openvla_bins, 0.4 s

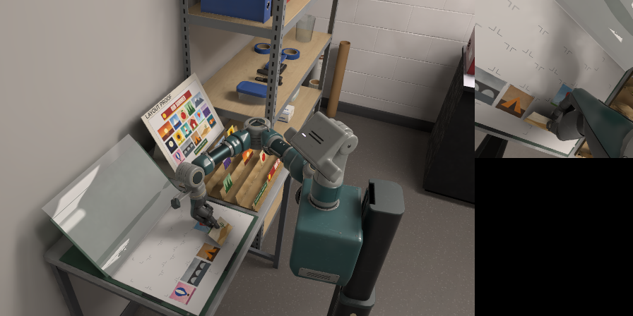R -78 235 1386, 70 70 17, -54 35 77, 0, tips 15 40 124, 17 51 125, 6 44 66, -10 41 59, -22 41 53. Base. Camera 1084, 3 -78 -62

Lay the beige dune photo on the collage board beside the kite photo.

128 130 130 127 126 128 1 128 128 128 128 128 128 128 128 128 128 128 128 128 128 128 128 128 128
